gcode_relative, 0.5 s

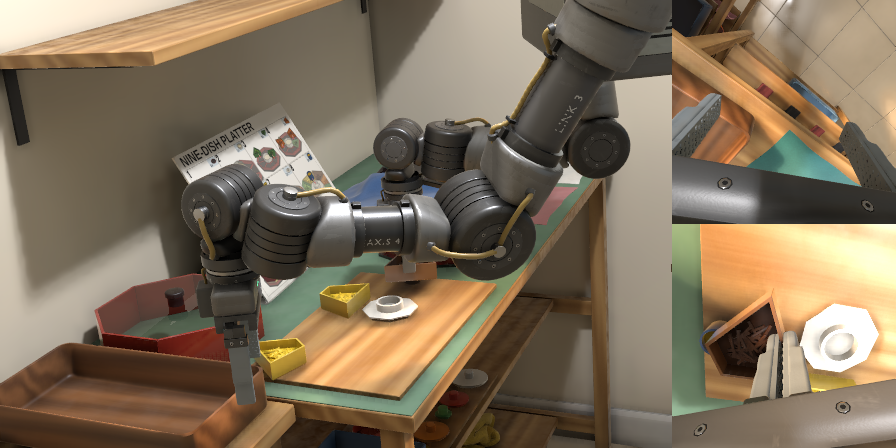R 315 -303 69, 1 0 -100, 8 100 0, 2. L 545 218 156, 0 0 -100, 0 100 0, 110. Base. Camera 412 1339 695, 1 -95 -31, -99 2 -10

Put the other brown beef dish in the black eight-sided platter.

T1 G91 G1 X4.5 Y-57.2 Z0.1 A0.1 B0.0 C-19.1 S0.1
